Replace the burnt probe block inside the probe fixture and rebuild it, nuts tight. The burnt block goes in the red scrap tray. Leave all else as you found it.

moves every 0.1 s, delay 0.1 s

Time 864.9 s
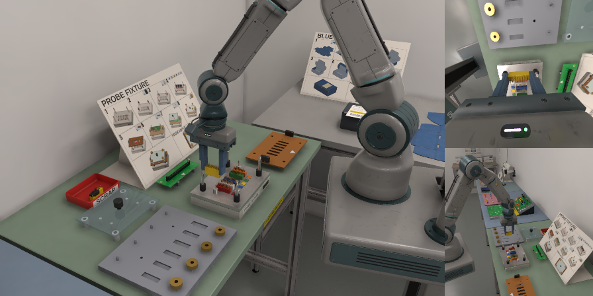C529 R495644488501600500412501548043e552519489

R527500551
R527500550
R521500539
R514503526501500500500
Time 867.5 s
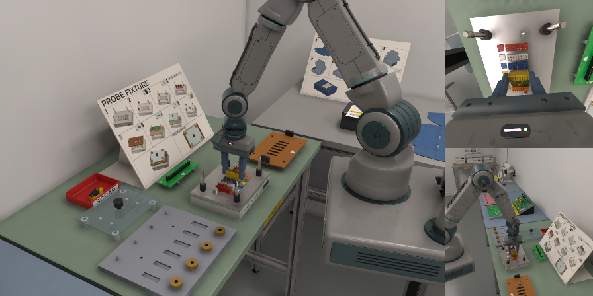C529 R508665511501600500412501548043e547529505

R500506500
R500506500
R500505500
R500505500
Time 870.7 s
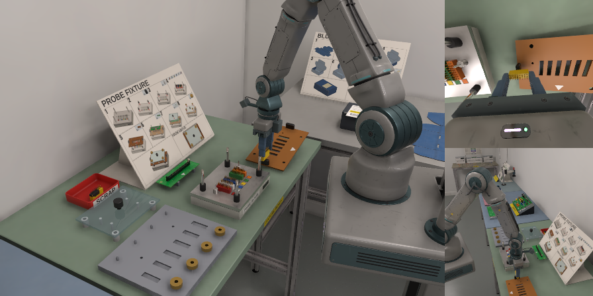C529 R535666547500600500550500586043e558528514

R500498500
R500496500
R500494500
R500493498
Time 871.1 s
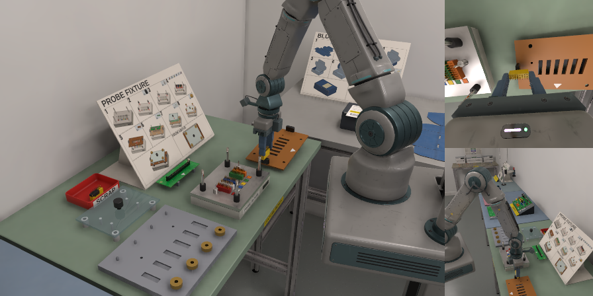C529 R535664547500600501551499586043e559527513

R498485497
R495474493499497500500
R486462483500487500500
R477458470500474500500
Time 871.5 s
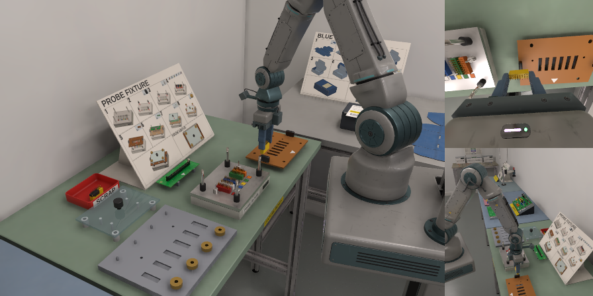C529 R533654544500600500544500590043e563522506

R468466457500460500500
R463478449500452499500
R459490446500448499500
R459499447499447500500
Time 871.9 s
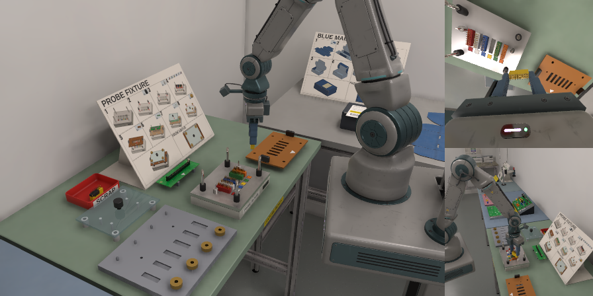C529 R518644525501600501482499598043e564516495

R467514456499447500500
R477527470499449500500
R488533484499456501500
R495531494500466501500
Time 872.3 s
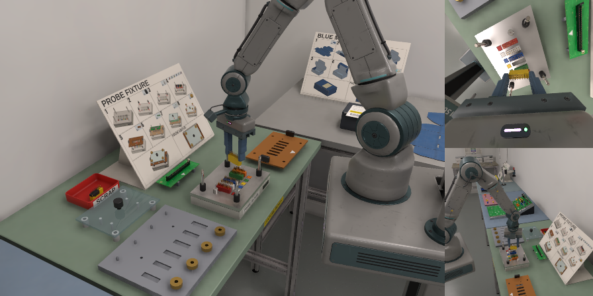C529 R507653511501600500422501562043e555522499

R500521499500481501500
R500511500500493500500
R500504501500499500500
hold
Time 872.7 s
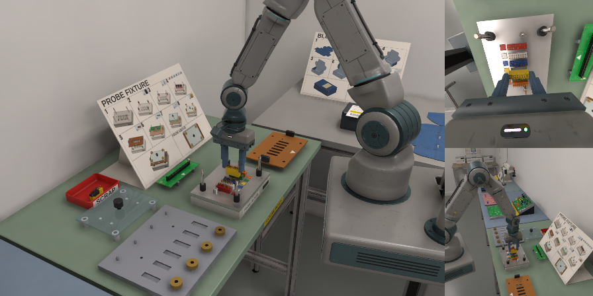C529 R507659511501600500412501548043e551525503

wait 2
R500501500
R501503501
R501505501
R501506501
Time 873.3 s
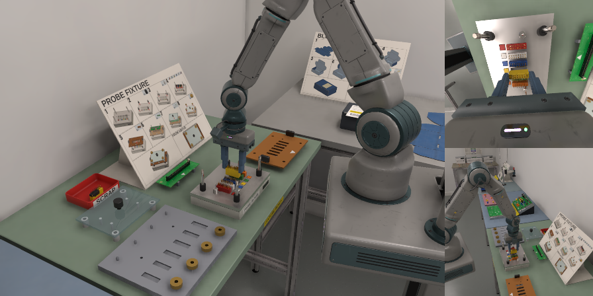C529 R507660511501600500412501548043e551525503

R500506500
R500505500
R500505500
R500506500
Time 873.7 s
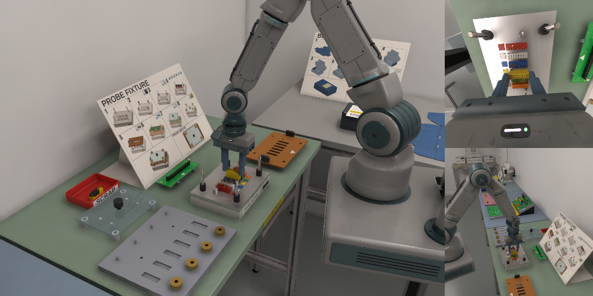C529 R508662511501600500412501548043e549527504

R500506500
R500506500
R500505500
R500505500
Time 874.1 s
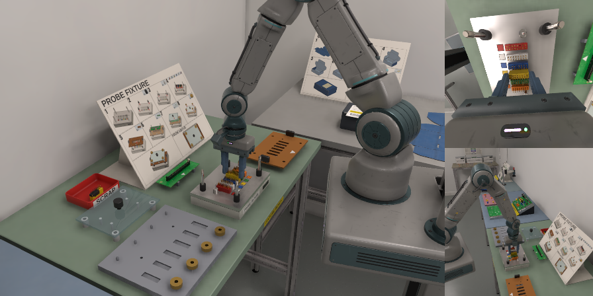C529 R508665511501600500412501548043e548528504

R500506500
R500506500
R500504500
R500503500
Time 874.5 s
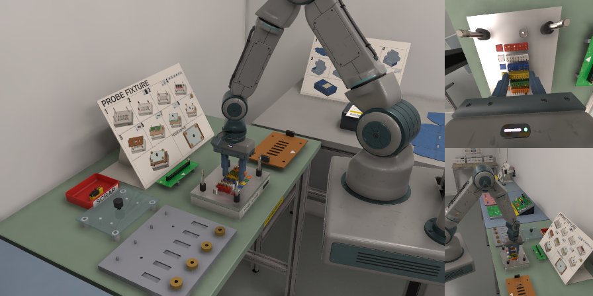C529 R508667511501600500412501548043e546529505

hold
hold
R500500500
hold
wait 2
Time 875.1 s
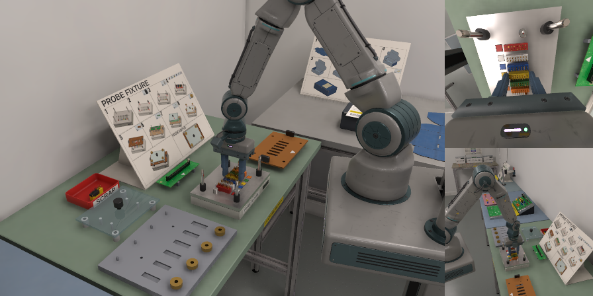C529 R508667511501600500412501548043e546529505

R500500500500500500514
hold
hold
hold
R500497500
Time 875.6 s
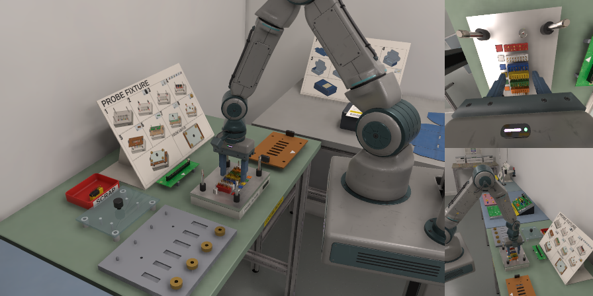C529 R508667511501600500412501548057e546529505

R500488500
R501476500
R501462501
R505458507500505500500
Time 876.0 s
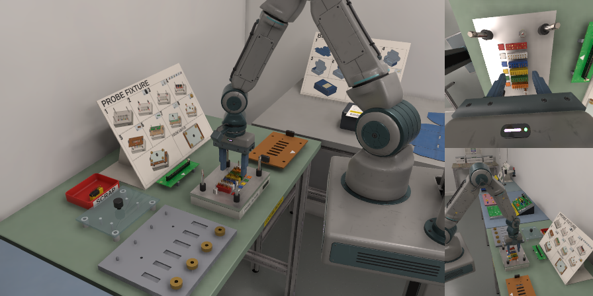C529 R508658511501600500412501548057e553524502

R514466519500516500500
R524480532500529500500
R533492544500542500500
R538501550500550500473
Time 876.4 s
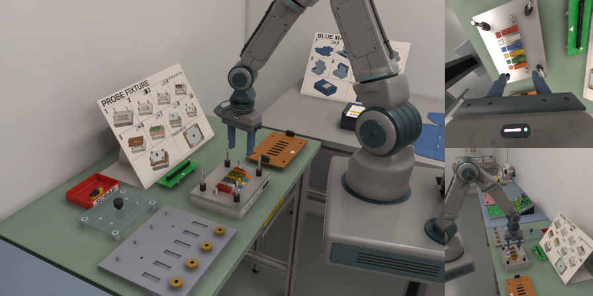C529 R515648520500600500430500571057e562519500

R540508552500553500500
R537516549500553500500
R530527540500553500500
R522535528500549500500
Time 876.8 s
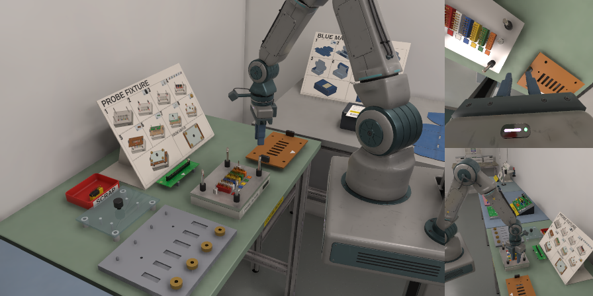C529 R532654542500600500507500600030e564522507

R512534516500541500500
R505527507500530500500
R502517502500516500500
R501508500
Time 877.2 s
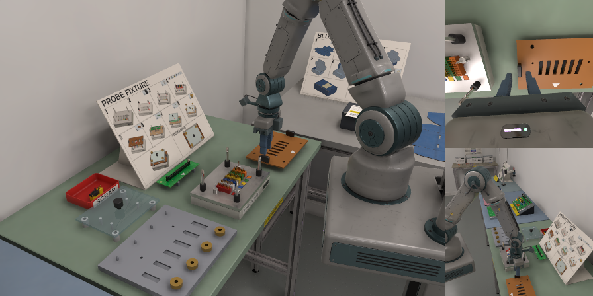C529 R535665547500600500550500587030e558528514

R500502500
hold
hold
R499508500500500500500
R499516501500501500500
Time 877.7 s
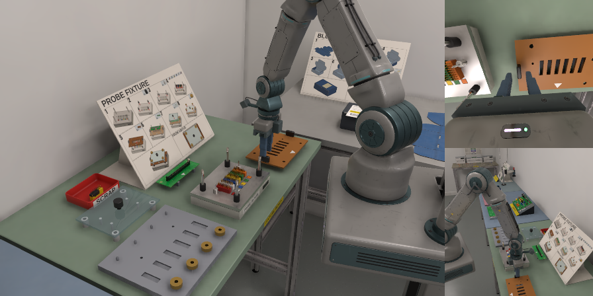C529 R535666547500600500550500587030e557529515

R499520501
R499516500
R500509499
hold
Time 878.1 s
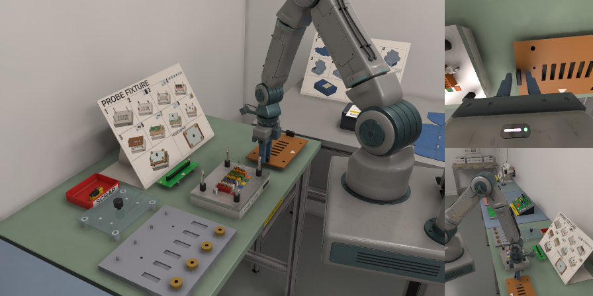C529 R535673547500600500551500586030e555533518

R500501500
R500500500500500500470
hold
hold
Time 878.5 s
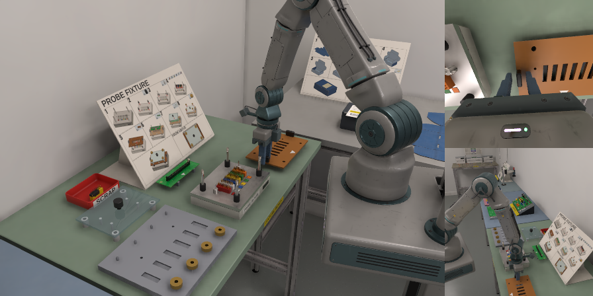C529 R535674547500600500551500586018e554534519

R500500500
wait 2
R500488500
R499475498
R495459492
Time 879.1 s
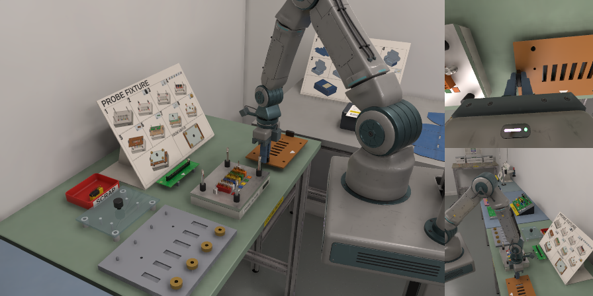C529 R535672547500600499551500586010e555533518

R490449484
R486448479501499499500
R485456476
R482472474
